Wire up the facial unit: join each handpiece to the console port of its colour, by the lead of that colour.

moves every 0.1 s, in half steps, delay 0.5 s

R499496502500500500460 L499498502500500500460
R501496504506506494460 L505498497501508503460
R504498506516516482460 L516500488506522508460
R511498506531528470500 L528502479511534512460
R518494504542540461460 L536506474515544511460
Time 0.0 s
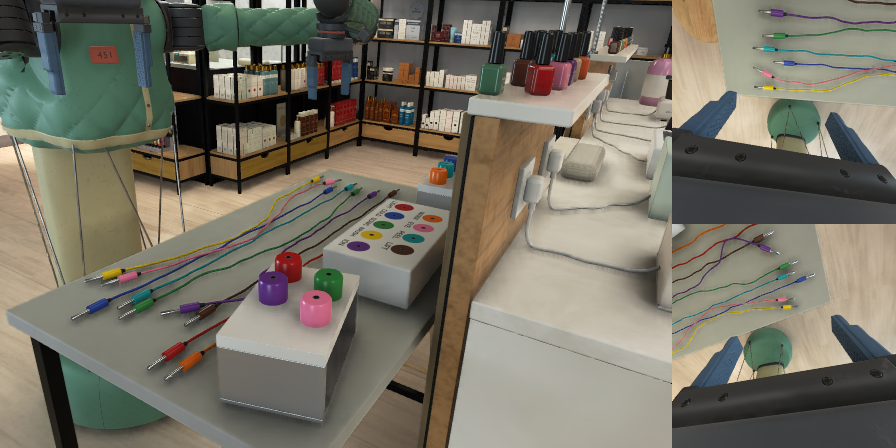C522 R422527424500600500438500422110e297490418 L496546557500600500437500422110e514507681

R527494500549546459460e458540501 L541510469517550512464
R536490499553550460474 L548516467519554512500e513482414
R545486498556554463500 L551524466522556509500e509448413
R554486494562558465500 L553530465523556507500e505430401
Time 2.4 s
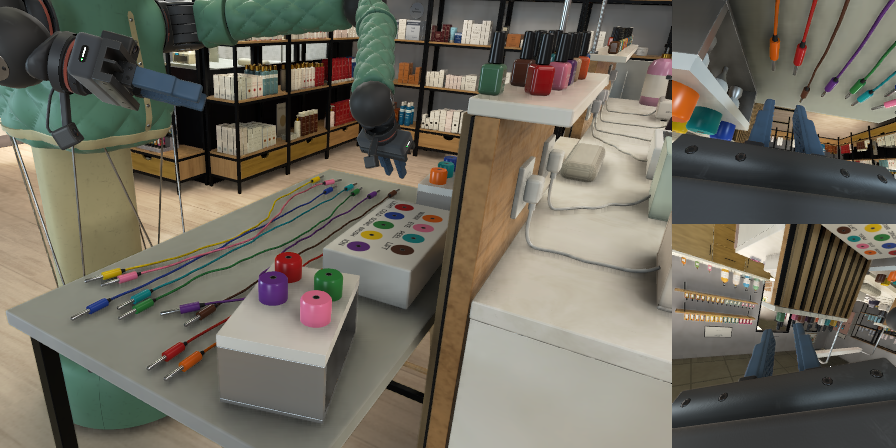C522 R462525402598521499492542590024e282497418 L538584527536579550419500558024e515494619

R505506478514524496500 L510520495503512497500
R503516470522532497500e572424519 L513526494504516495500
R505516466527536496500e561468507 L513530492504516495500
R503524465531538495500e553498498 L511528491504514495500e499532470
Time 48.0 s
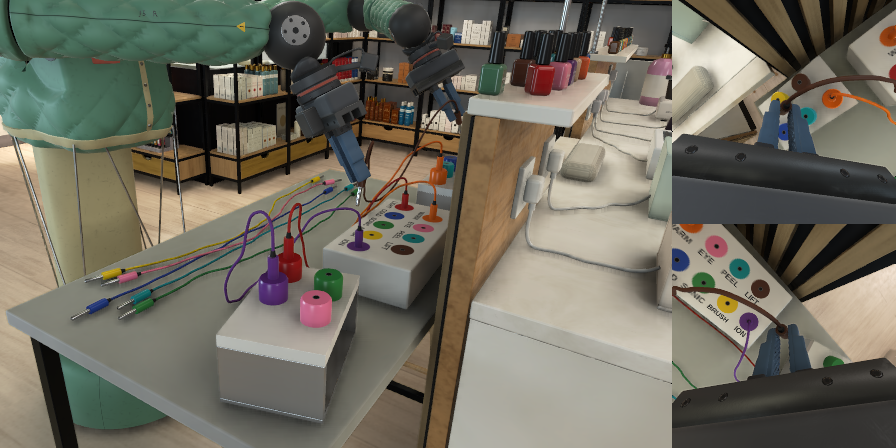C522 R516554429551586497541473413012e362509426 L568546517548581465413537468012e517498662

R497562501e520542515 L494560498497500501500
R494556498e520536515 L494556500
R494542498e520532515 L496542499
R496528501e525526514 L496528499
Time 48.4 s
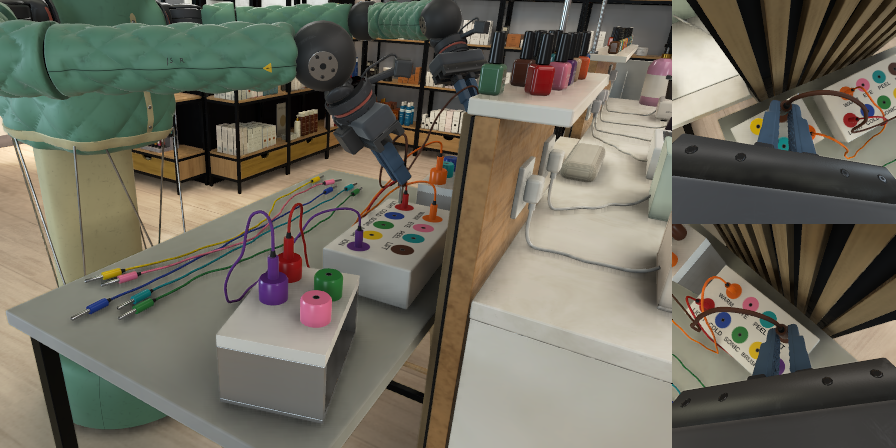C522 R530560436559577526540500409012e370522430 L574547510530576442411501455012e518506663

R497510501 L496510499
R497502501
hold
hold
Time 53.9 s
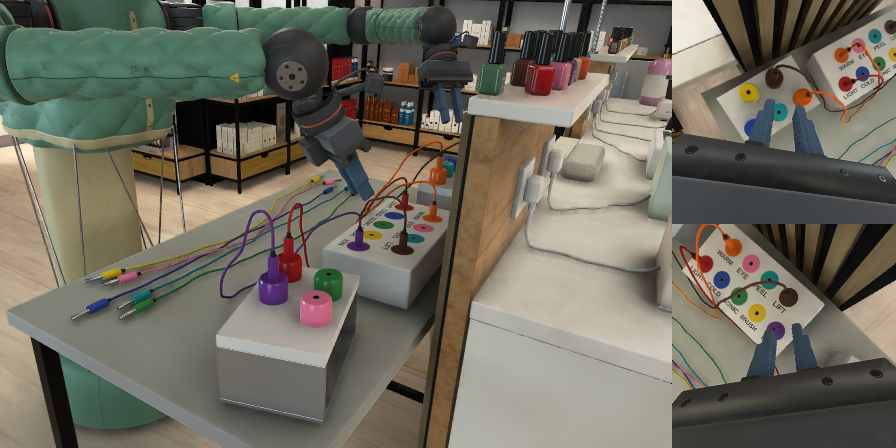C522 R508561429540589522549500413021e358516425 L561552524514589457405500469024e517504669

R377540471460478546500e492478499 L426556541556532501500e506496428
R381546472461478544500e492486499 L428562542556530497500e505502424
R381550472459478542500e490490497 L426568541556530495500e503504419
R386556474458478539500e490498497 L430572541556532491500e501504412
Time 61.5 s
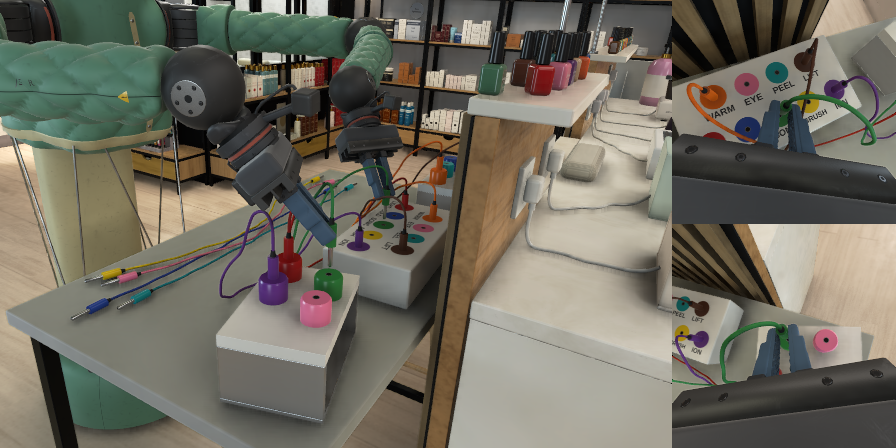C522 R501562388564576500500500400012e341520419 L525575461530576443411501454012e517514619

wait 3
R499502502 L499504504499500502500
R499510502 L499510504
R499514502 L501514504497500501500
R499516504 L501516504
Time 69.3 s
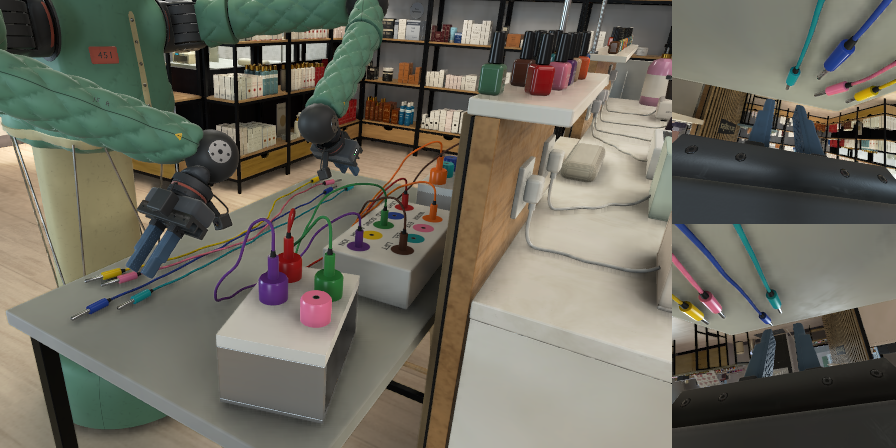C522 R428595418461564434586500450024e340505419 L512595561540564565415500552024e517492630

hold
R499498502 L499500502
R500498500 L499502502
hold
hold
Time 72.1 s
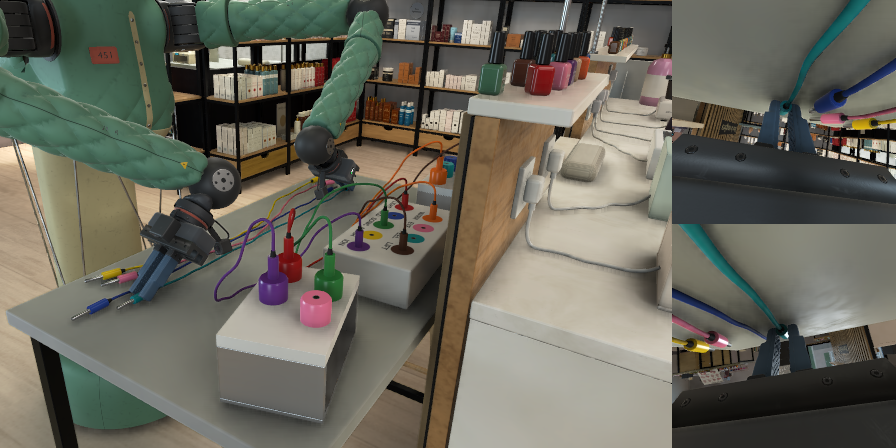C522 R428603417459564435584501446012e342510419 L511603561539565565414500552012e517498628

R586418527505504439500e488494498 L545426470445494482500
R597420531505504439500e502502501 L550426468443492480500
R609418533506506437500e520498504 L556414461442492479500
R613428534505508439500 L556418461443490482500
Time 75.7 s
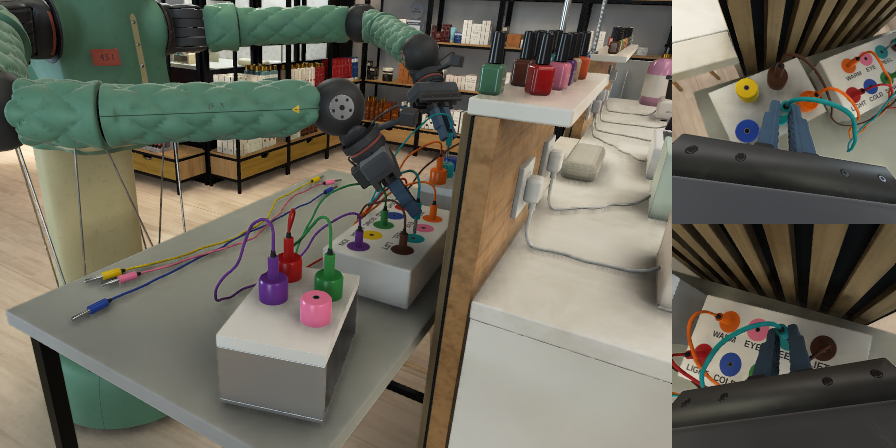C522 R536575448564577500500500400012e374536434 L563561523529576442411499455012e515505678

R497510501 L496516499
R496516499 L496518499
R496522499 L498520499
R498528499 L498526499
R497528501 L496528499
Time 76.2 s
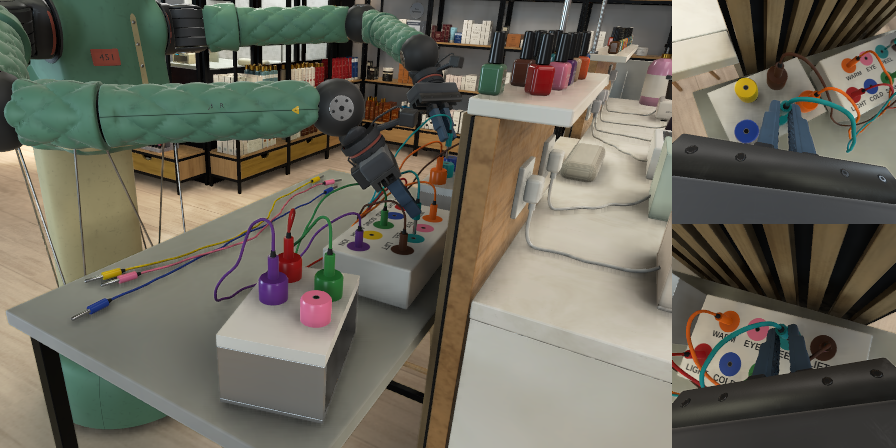C522 R536576448564577500500500400012e374536434 L563562523529576442411500455012e515505677

R498528499 L496528501
R498530499 L497526501
R497532501 L498526499e505508477
R497520501e515510511 L498518499e505506478
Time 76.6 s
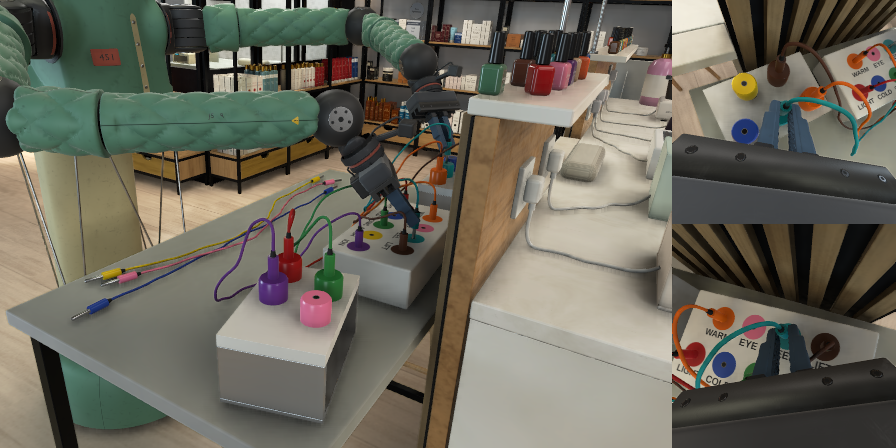C522 R536581448564577500500500400012e374539435 L563568523530576442411500455012e515508677

L498520499
hold
hold
R497512501 L498512499
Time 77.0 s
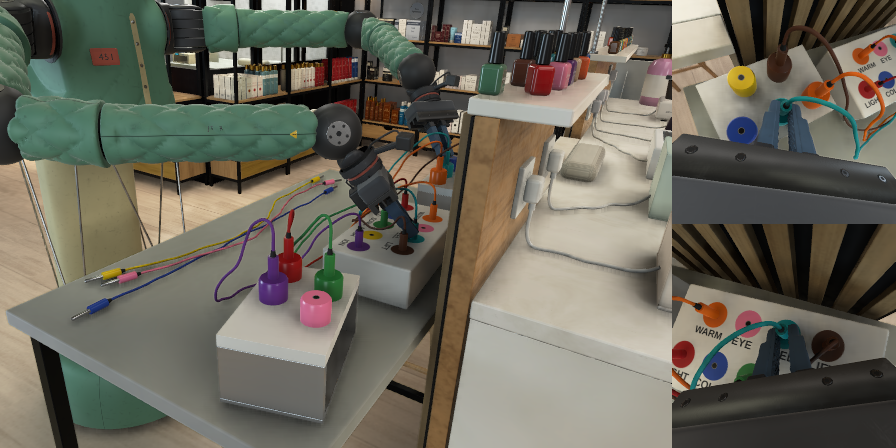C522 R536585448565576500500500400012e374542435 L563571523530575441411500455012e515509677

R497504501 L498504499
R497498501 L498498499
R497496501 L498496499
R497494501
L496494501
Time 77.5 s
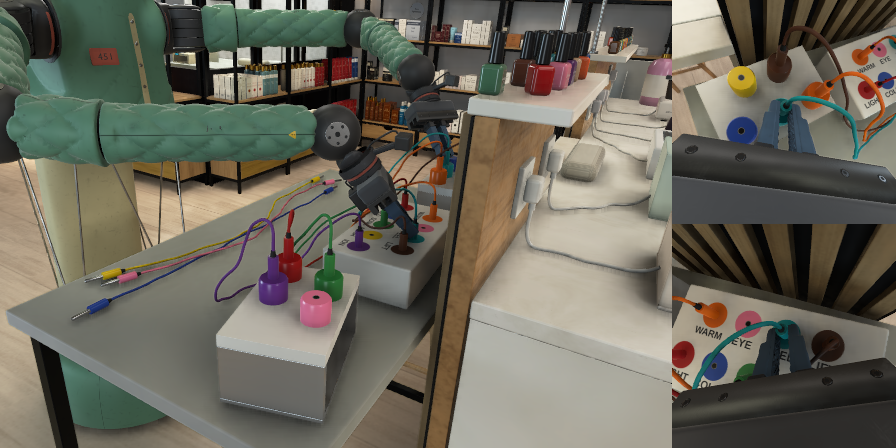C522 R536585448566575500500500400012e374541435 L563571523530575441411500455012e516509676

hold
hold
hold
hold
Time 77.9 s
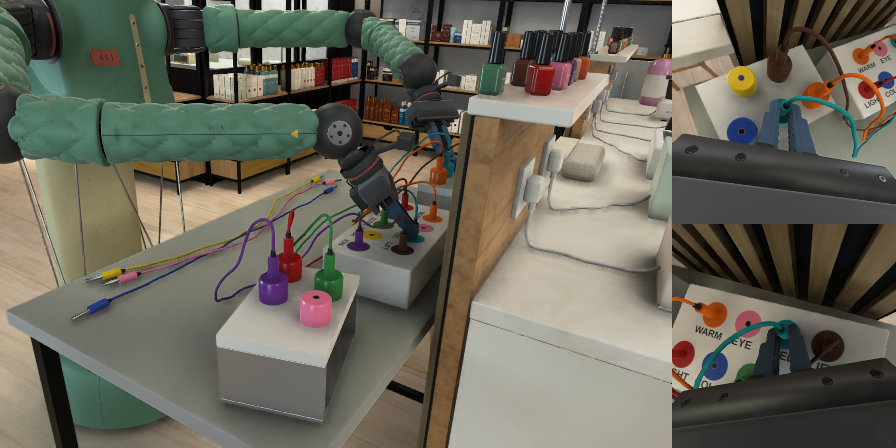C522 R536585448564577500500500400012e374541435 L563571523529576442411500455012e515509676

L496492501
hold
hold
hold
R497496501500500500510 L496500501500500500512
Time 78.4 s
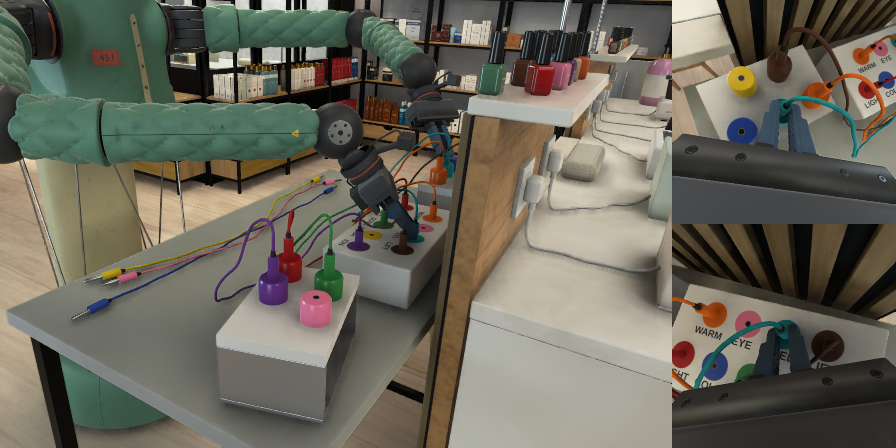C522 R536585448564577500500500400012e374540435 L563571523530576442411500455012e515509677

R497498501500500500509 L496502501
L496502501
hold
R492496499 L495492503
R486486498 L493484508
R477464499 L488464519
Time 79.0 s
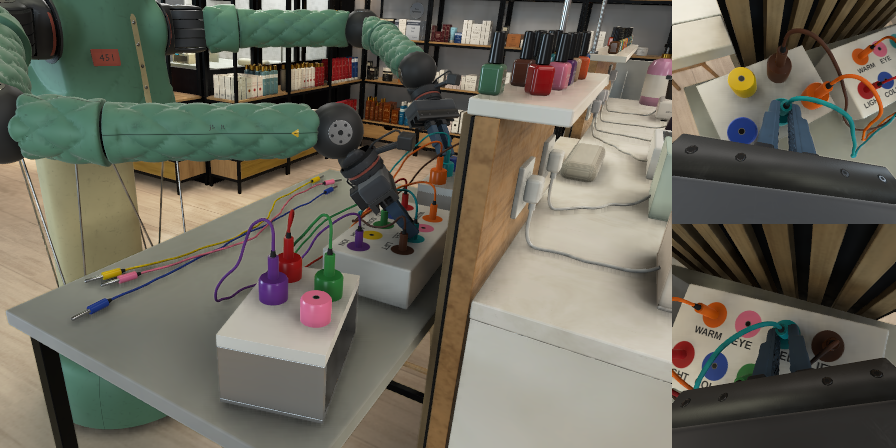C522 R536585448564577500500500400014e374540435 L563571523530576442411500455012e515509677

R468444500 L483446526e495482515
R465430499 L482430530
R465428499e487472489 L481426527502502501500
R451440497501496511500 L474440529511510506500
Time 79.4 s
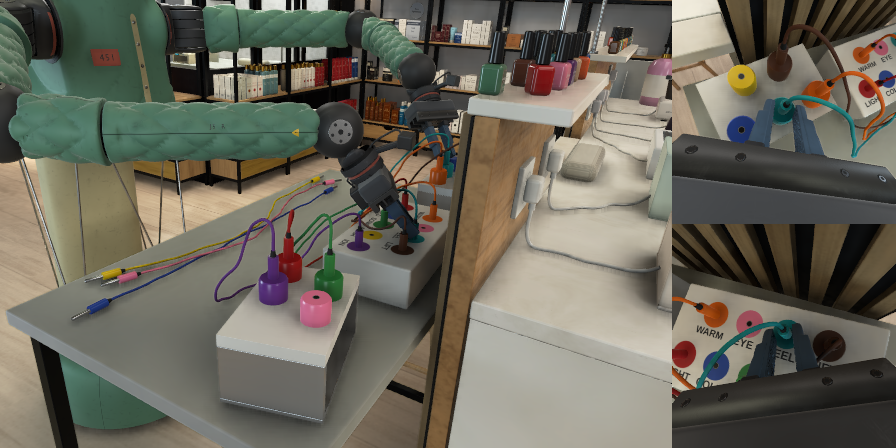C522 R535584448564577500500500400021e373540434 L563570524530576442411500455024e515509678

R433454493499490523500 L464458528520520509500
R418470488498484531500 L452476531530528512500
R404480486498482539500 L445490535538534512500
R394490485497480543500e486466491 L440500535543538512500
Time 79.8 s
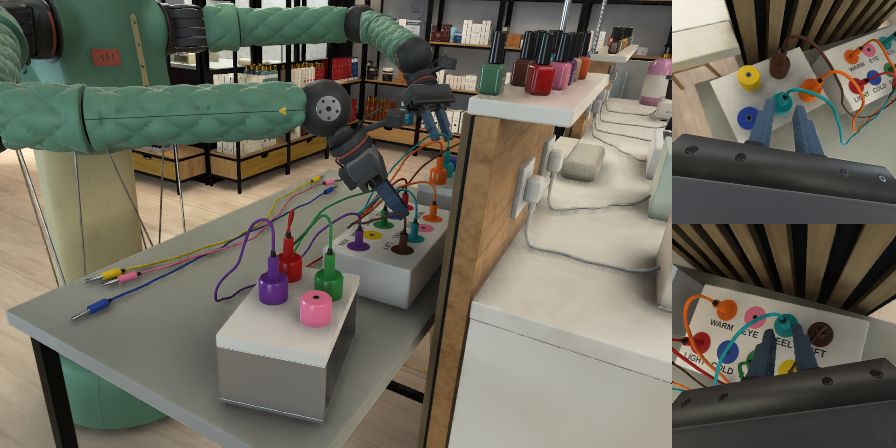C522 R530572448564577500500500400021e367534430 L560559529530576442411500455024e513504685

R385496484494478546500e488462492 L435510538548542509500
R382504483491478548500e489468494 L432520541549542505500e511478445
R382510483490478549500e491474495 L432526541548540501500e511476440
R382512483489478549500e490478497 L432532541549540497500e509488459
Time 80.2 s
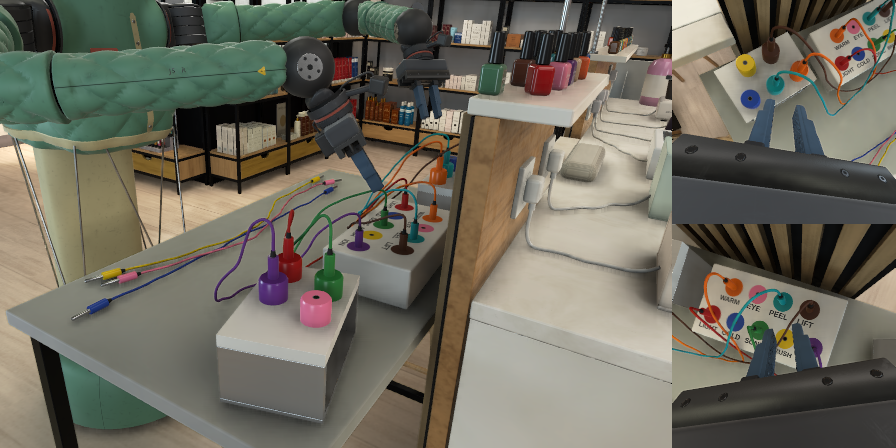C522 R515564446550587503508499400021e361525426 L552551536515586452405500470024e512499685

R380516482485478546500e487482496 L433538539548540494500e512488437
R380522482483478545500e485486495 L435544540547540490500e511484432
R378528482483478545500e485482495 L432550541547542486500e511488434
R377536484479478546500e488450498 L432558543545542483500e510496430
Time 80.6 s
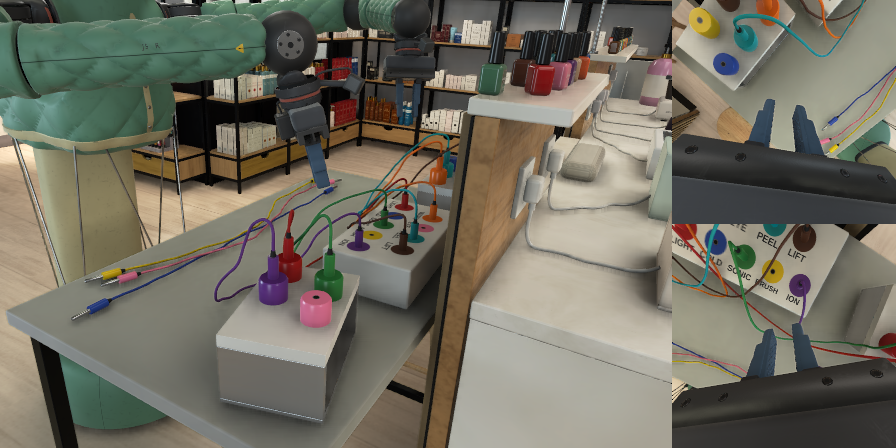C522 R490564443517598503524499403021e354517423 L538555545500598482400501501024e513494678

R379540484477478545500e496410505 L432560541544540481500e510496430
R382546481476478543500e503412509 L437562541541540475500
R382552481476478541500e509434511 L437566541540540473500
R392558482475480538500e512472508 L440564535536538474500
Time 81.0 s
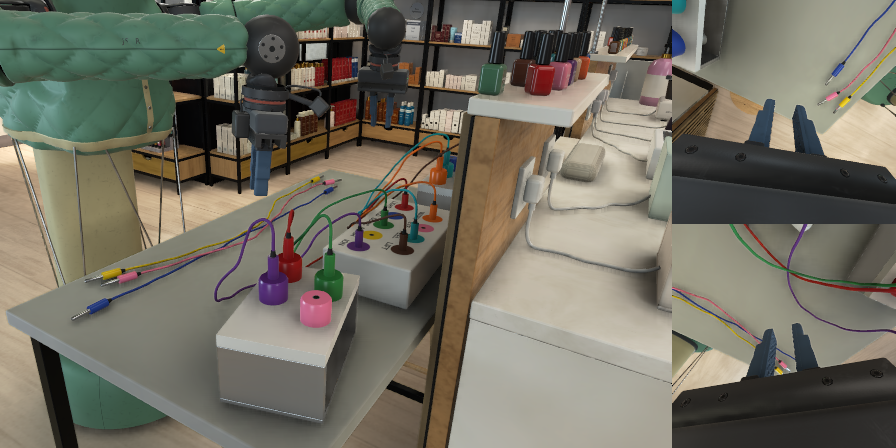C522 R465569439484598492540499408021e347512421 L524564554506598517405501531024e515490669

R404560484476482534500e516508503 L447562529529536474500
R422560488478484529500e520520502 L457556524524530476500
R440554491483488522500 L464548520519522481500
R465538497490494512500 L479534514510512488500
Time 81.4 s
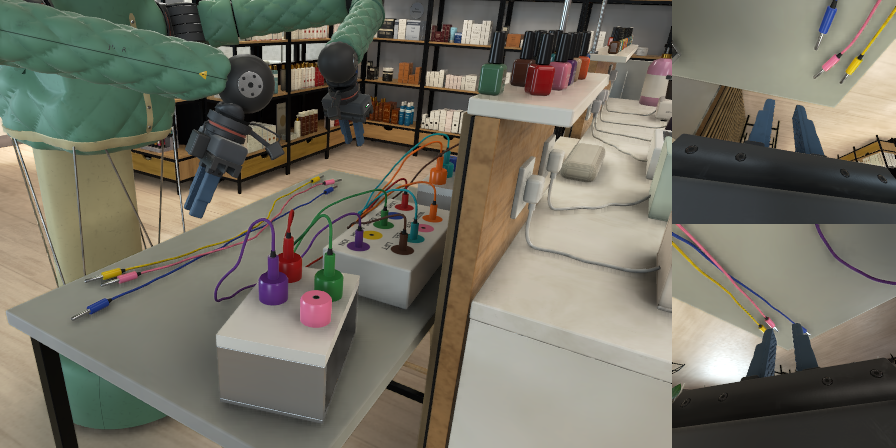C522 R439578435457586471555499416021e344494422 L510578563531586541420501559024e516489655

R487522502 L492520506
L499508504
L499502502500500500500
hold
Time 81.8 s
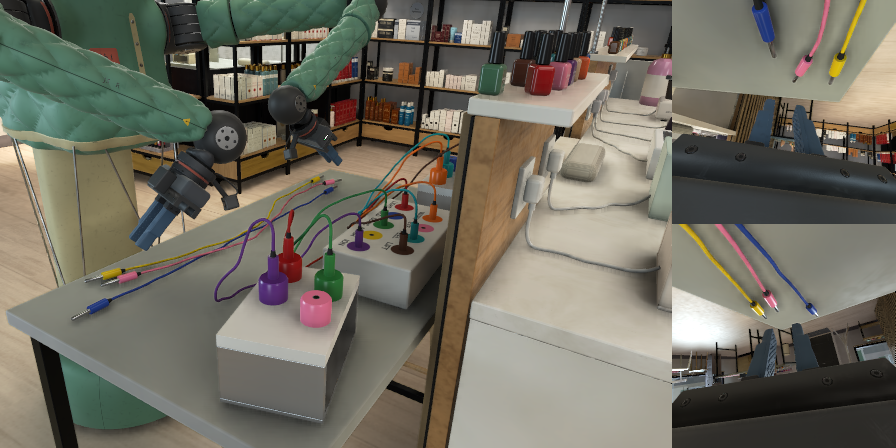C522 R420592432444567452565500424021e345495422 L500592569557567547437500578024e517492640

hold
hold
R499498502
L499498502
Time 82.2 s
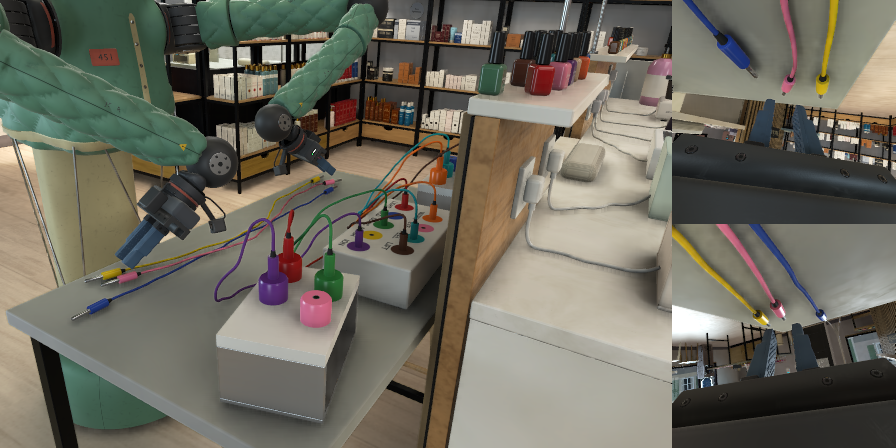C522 R417596432443564449566500425021e345497422 L498596570561564547440500580024e517494637

R501498503 L501500503
hold
R499498502
hold
hold
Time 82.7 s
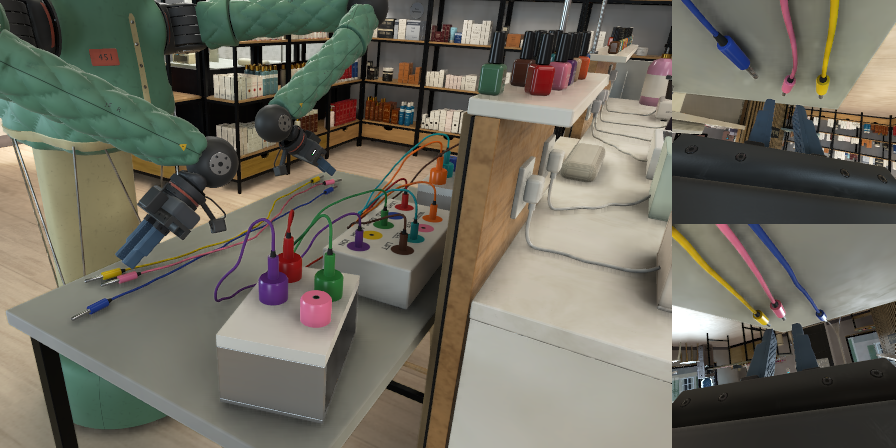C522 R417596432443564449566500425021e346497422 L498596570561564547440500580024e517494637

R497508501499496502500 L497508501498498499500
R496520501499494502500 L497520501
R497526501 L497526501
R498524499 L500524500
R497518501 L500518500
R497510501 L497510501
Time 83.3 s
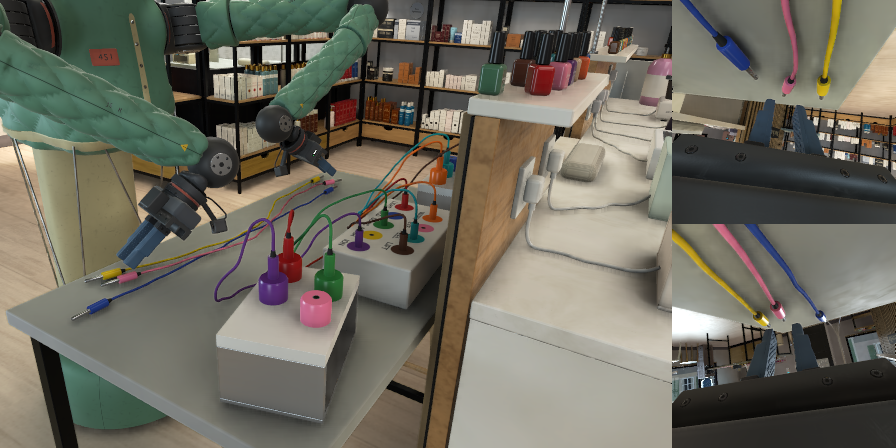C522 R418597432443564449567500425021e346497422 L498597570561564547439500580024e518495637

L497504503
hold
hold
hold
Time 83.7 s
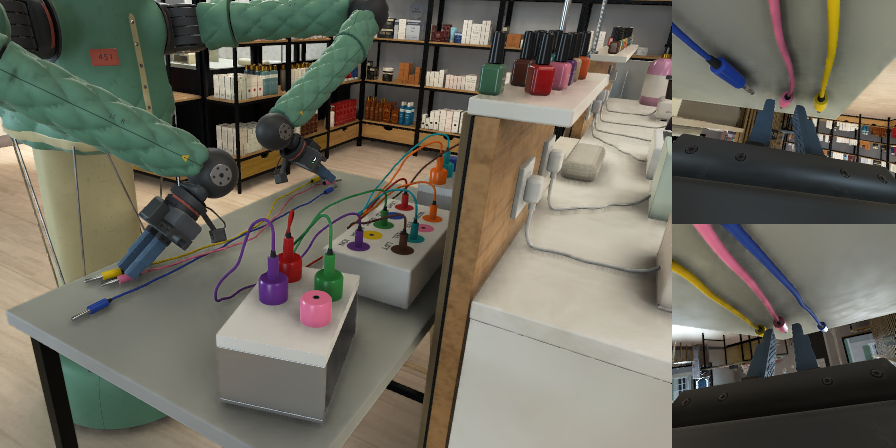C522 R417603432444564448568501427021e347501422 L499602570561564547439500579024e518498636

R499498502500500500479 L497498501500500500476
hold
hold
R497498501
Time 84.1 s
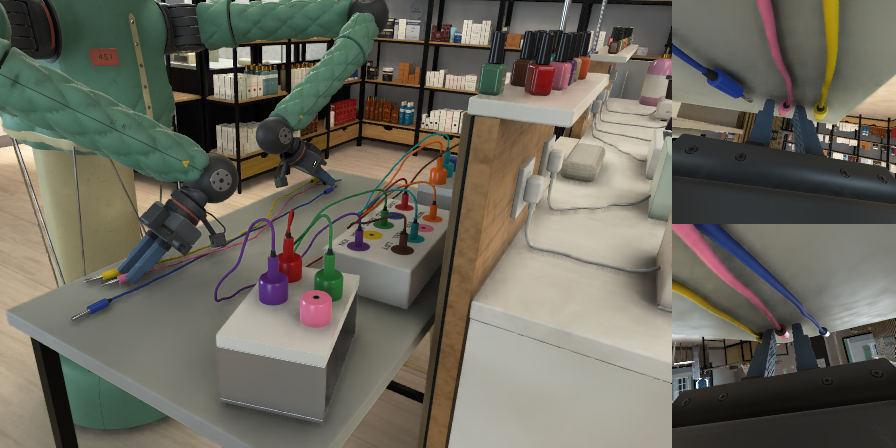C522 R417604432444564447568500427021e348501422 L498603570561564547439500579024e518499635

L500496500
hold
hold
hold
R497492501 L497492501
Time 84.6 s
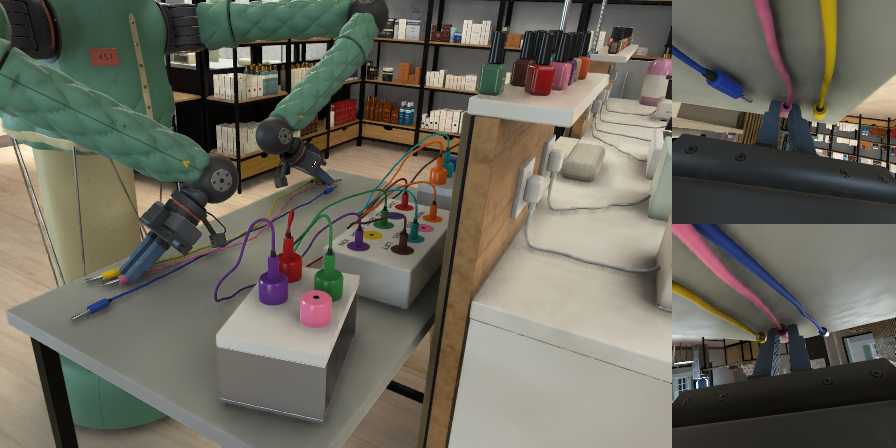C522 R417603432444564447568500427012e348501422 L498604570561564547439500579012e518499635

R497480501 L497480501
R506464496501498492500e496484501 L502464492487496500500
R519450485500496479500e482474498 L510446474468490502500
R535438476500494466500e466470495 L519430454451486501500
R549428465499494456500 L525422435444484499500e496478551
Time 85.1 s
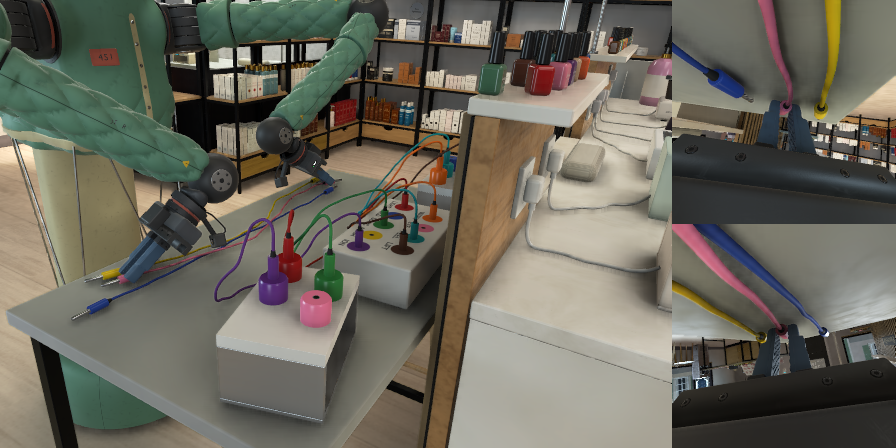C522 R417603432444564447568500427012e348501422 L498603570561564547439500579012e518499636

R560422456500494448500 L533418416440482496500e497482537
R570418447500496441500 L540418402439484493500e498494520
R580412440499498437500 L546422391440484489500e500498500
R585412439499500437500 L545430386440484489500e501504484
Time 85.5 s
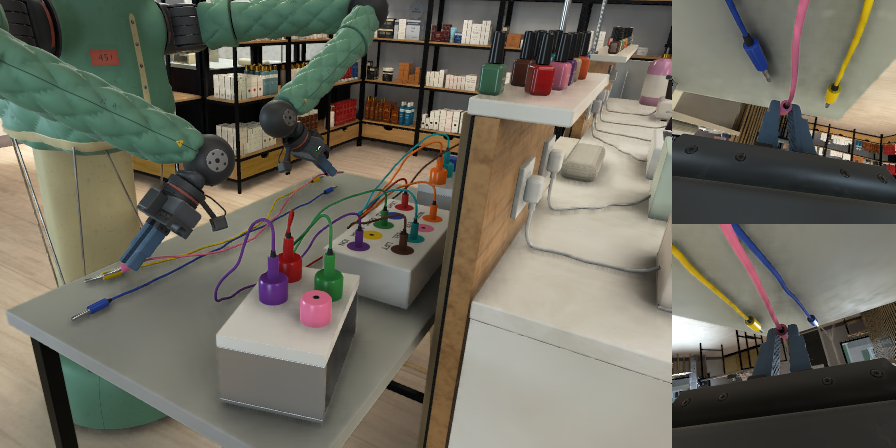C522 R422594428455571446570490429012e341494421 L501592564557574536434516573012e518494646

R590412436503504438500 L547436381440484489500e503510472
R592416435509506438500 L549442381442482492500e504518461
R597420432518508438500 L550446377440478496500e505526451
R595428434526508445500 L547454379442476503500e505534445
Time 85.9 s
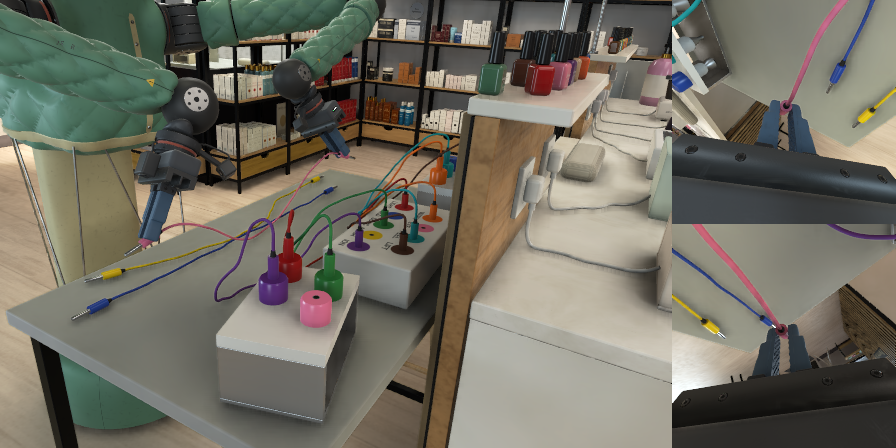C522 R437576417490583445561462431012e326489419 L509575543558581508427547549012e517491652

R595430434535508450500 L548458377444474509500e503536432
R594438436541506457500 L548466377448472517500e502542427
R594446438545504464500 L549472375452470526500e499546418
R587462444546500473500 L547482381456470532500e496550415
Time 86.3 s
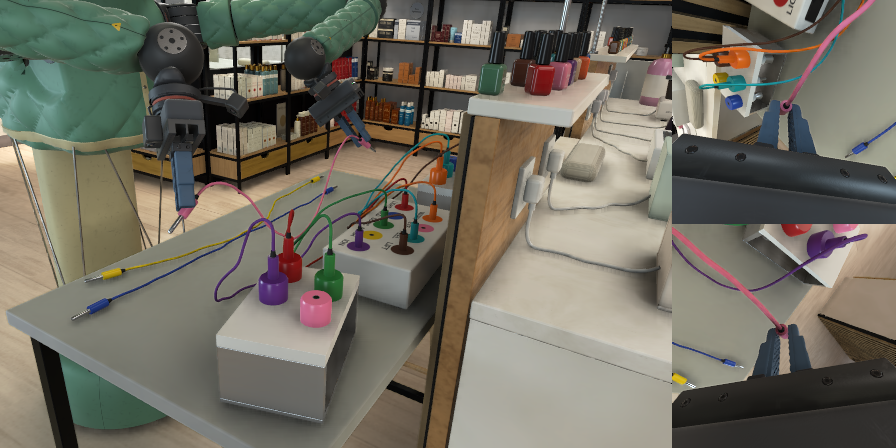C522 R458558403526583451536445425012e318491418 L520563516563576483425565512012e517493645

R582474448547496477500 L543490386457472537500e493554416
R573490456545492483500 L537500396458474539500e492560422
R560506465540490488500 L533512412461476538500e490562432
R546522475530490491500 L526524431464478533500
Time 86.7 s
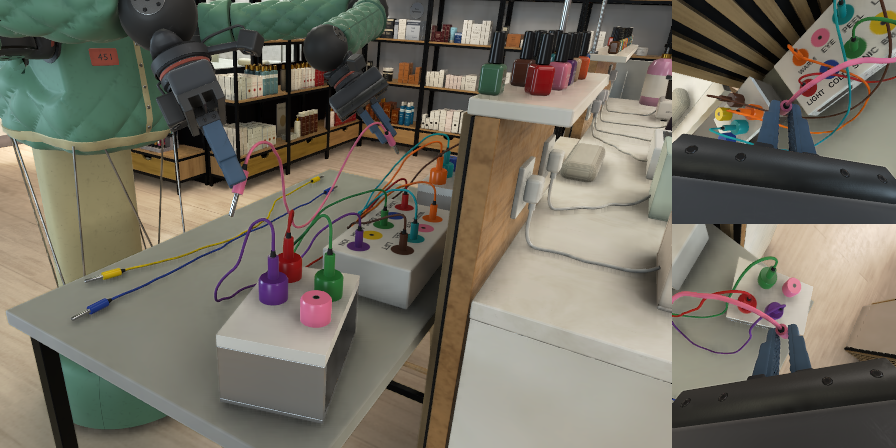C522 R478545388550583474516462409012e324495417 L531555489559574468419552472012e518499632

R528538486519494493500 L517540455474484523500
R511554497 L504558480486492510500
R499562504e531540508 L498566499
R497554503500500500500 L497558503
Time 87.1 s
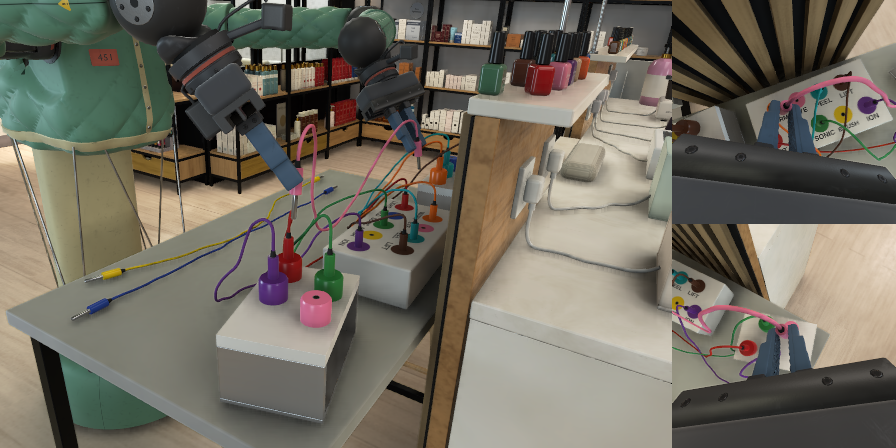C522 R494543377561579505518492402012e340505419 L540555466545577455418515444012e516509618

R499538504 L497544503
R501530504 L499530502
R501510503 L501514503
R499500504
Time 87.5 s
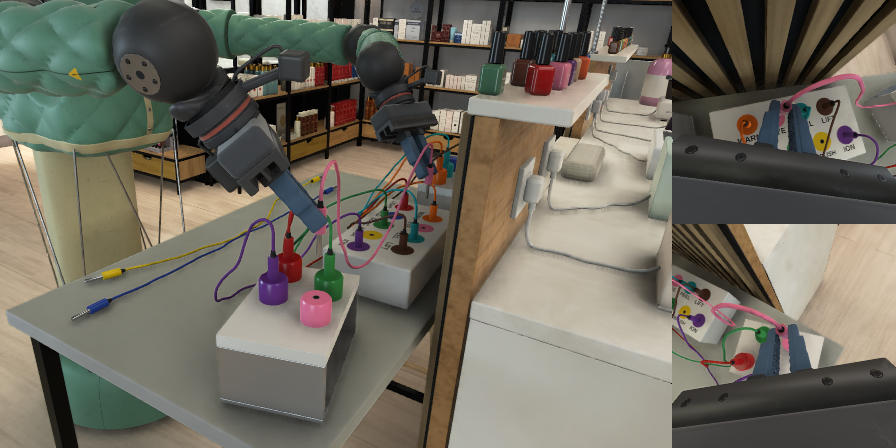C522 R498555374563577513520500402012e346514420 L542566459541576449422500437012e516519615

hold
hold
hold
hold
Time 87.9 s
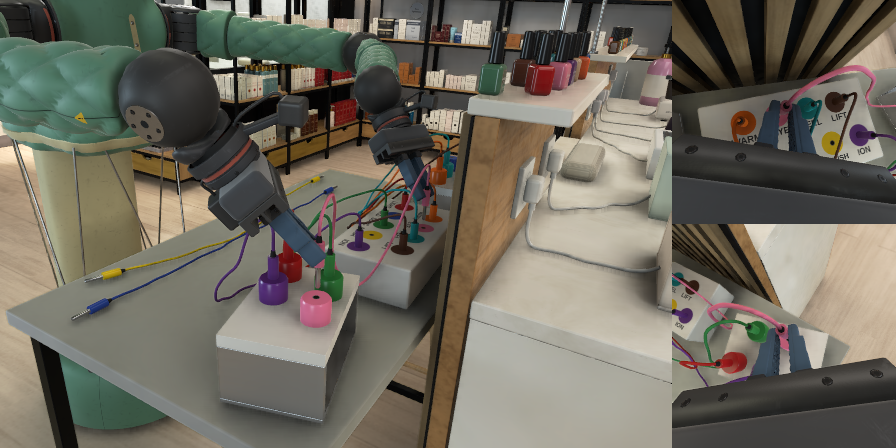C522 R498562374563577513521500402012e346517421 L542574459541576449422500437012e516524614

hold
R499494504
hold
hold
hold
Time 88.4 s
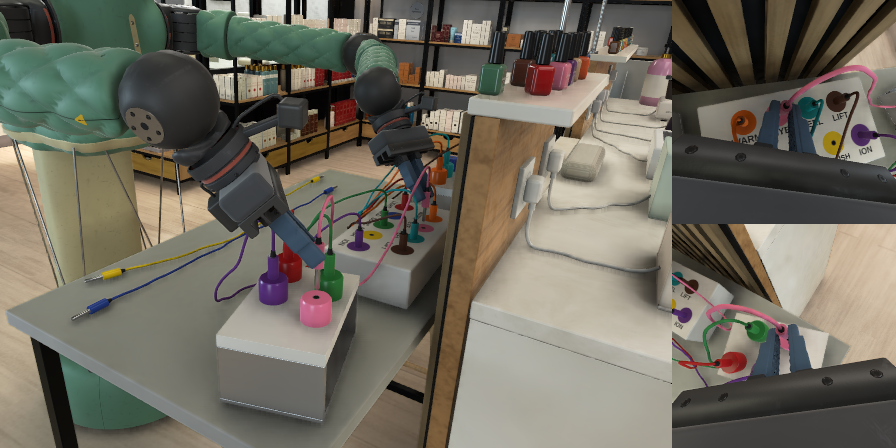C522 R498562374563577513521500402012e346518421 L542574459541576449422500437012e516524614

R499502504 L501504504
R499508504 L502512507e495512484
R499512504 L500518506e495510484
R499514504 L499518504e494516486
R497522503 L499524504
R499524502 L499526502
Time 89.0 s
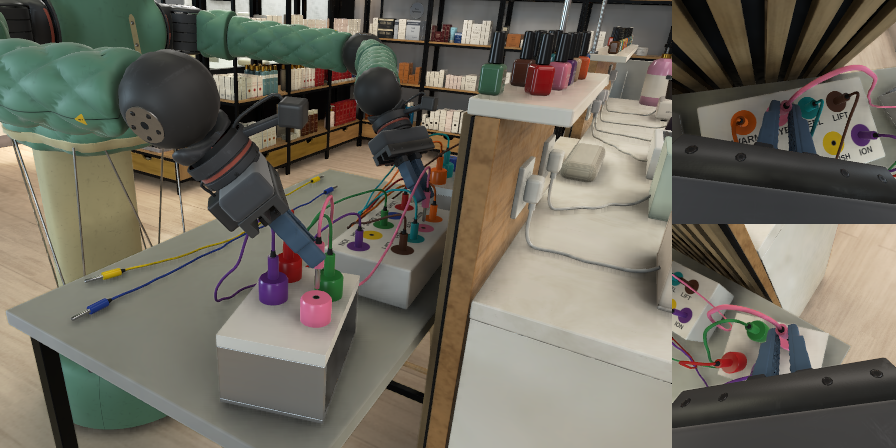C522 R498562374563577513521500402012e346518421 L542574459541576449422500437012e516524615

R499528502 L499528502
R499528502 L499528502
R499528502 L499528504
R501528503 L499532502
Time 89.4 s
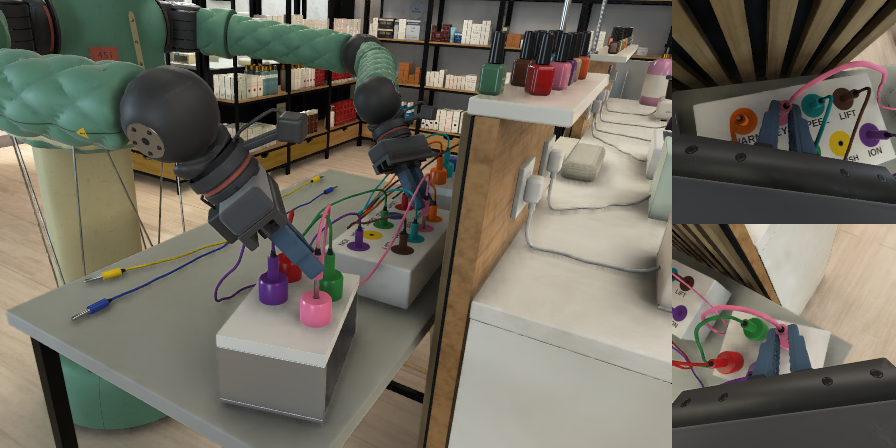C522 R497566374563577513521500402012e346519421 L542579460541576449422500437012e515525615

R501522503 L499528502
hold
hold
R501510503 L499512504
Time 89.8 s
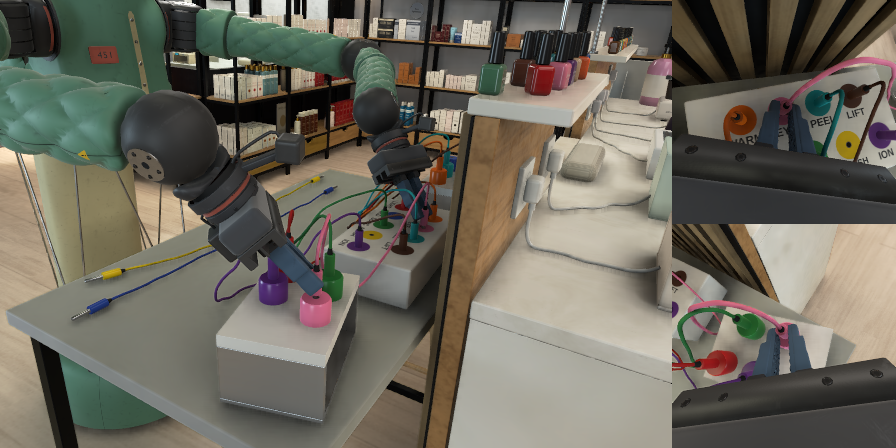C522 R497571374563576513521500402012e347522421 L542583460541575448422500437012e515529615

R501502503 L499504504
R501498503 L499498504
R501494504 L499494504e497496484
R499494504
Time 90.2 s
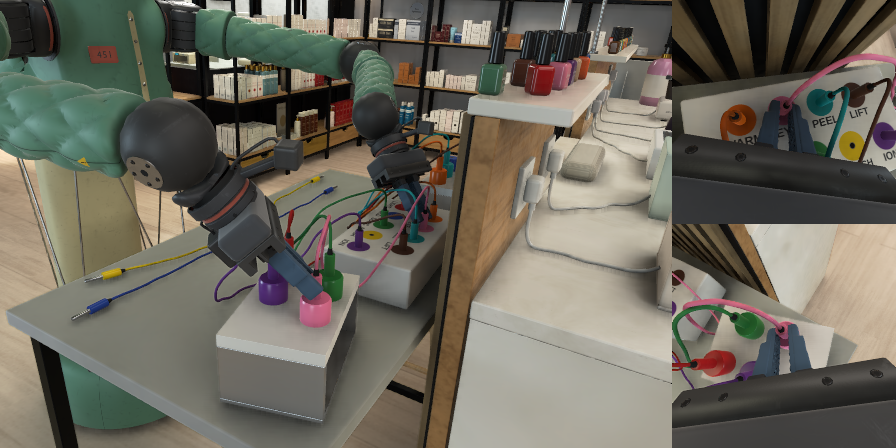C522 R497572374564576513521500402012e347523421 L542584460542575448422500437012e515530614

hold
hold
hold
hold
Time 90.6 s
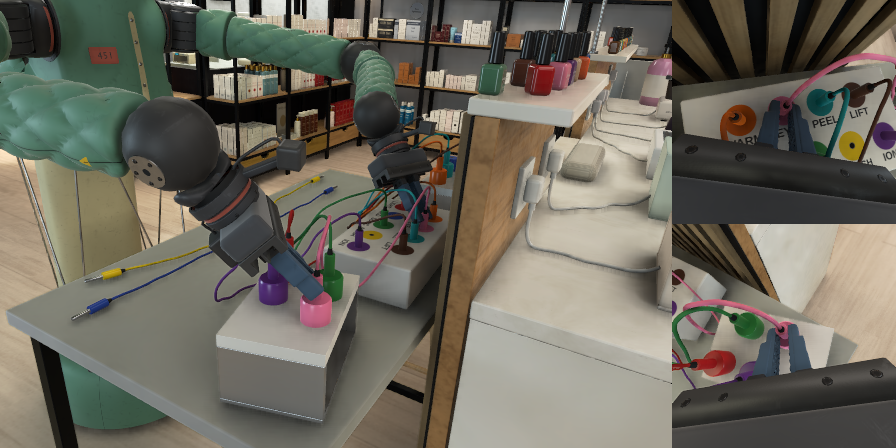C522 R497572374563577514521501402012e347523421 L542584460541576449422500437012e515529614

R499492504
hold
hold
R496492505
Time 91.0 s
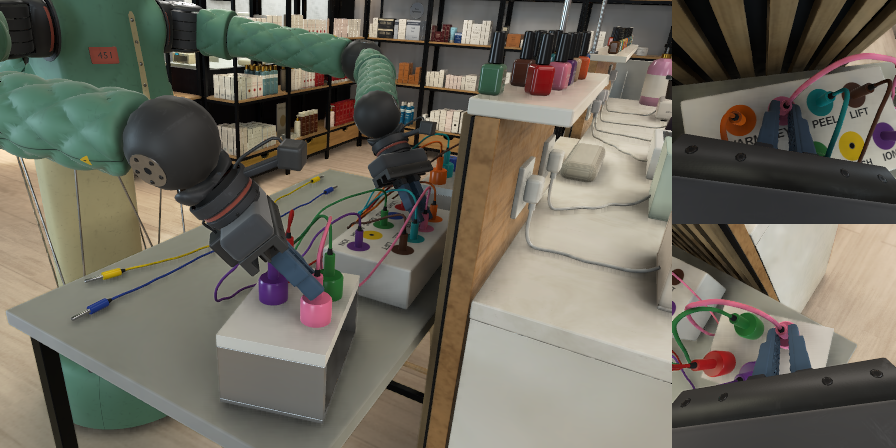C522 R497572374563577513521500402012e347522421 L542584460541576449422500437012e515528614

R497494503500500500512 L497496503500500500512
R499496504 L497498503
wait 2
R497496501 L499498504
R494492500 L496492507
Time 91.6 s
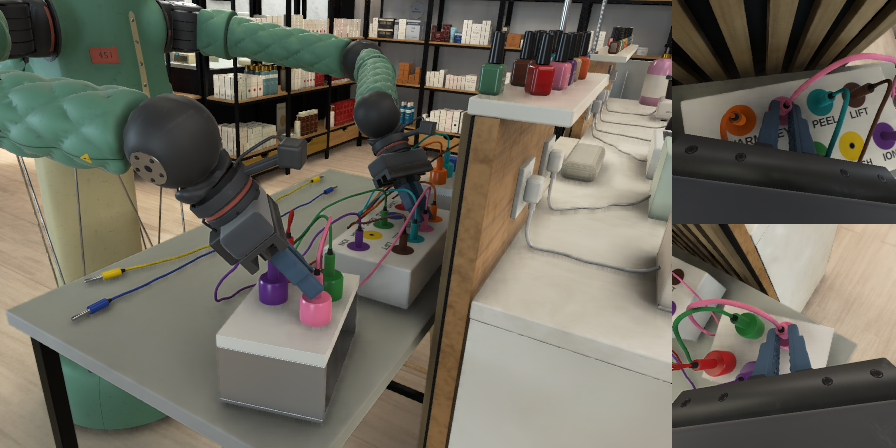C522 R497571374562577513521500402012e346522421 L542584460541576449422500437022e515528615

R484476499e509496505 L491476516
R473452500e503484499 L484454524
R469432498e498482499 L480436529
R469424498e500480500 L479426527
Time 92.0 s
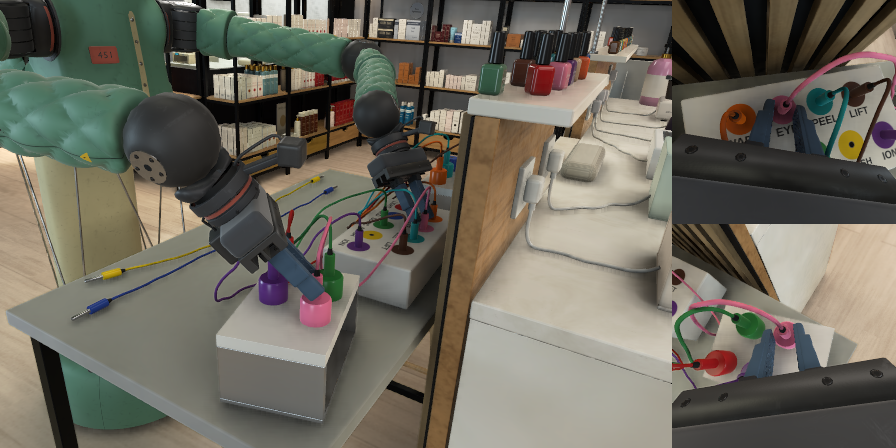C522 R497571374562577513521500402024e346522421 L542584460541576449422500437024e515528615

R466432502498496506500e504474501 L479432533507506504500
R456448511497490516500 L475444546517518512500
R445466522493486527500 L469458564527528519500
R433482531488482536500 L464470579538534525500e503468516
